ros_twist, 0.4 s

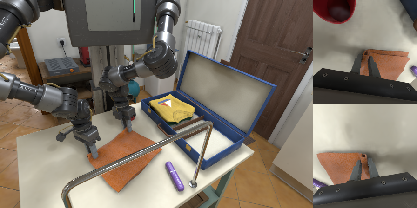R 361 -174 25, 22 13 -97, -84 -47 -26, 20. L 260 5 27, 22 12 -97, 84 48 25, 20. Base. Camera 921 -190 624, -75 39 -54, 42 91 7

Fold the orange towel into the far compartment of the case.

right_twist: {linear: {x: -0.001, y: 0.003, z: 0.006}, angular: {x: -0.02, y: 0.01, z: 0.00}}
right_gripper: {position: 0.056}
left_twist: {linear: {x: 0.000, y: 0.000, z: 0.008}, angular: {x: 0.00, y: 0.01, z: 0.01}}
left_gripper: {position: 0.056}
cmd_vel: {linear: {x: 0.000, y: 0.000}, angular: {z: 0.000}}
